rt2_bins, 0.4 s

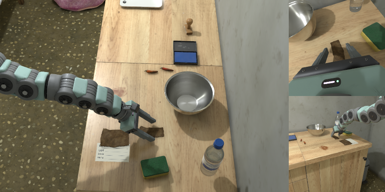R 165 -666 26, 10 -67 -73, -99 -14 0, 70. Base. Camera -468 -766 1187, 56 11 -82, 21 -98 1

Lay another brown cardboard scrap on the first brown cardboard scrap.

0 128 130 122 128 128 128 123 128 128 128
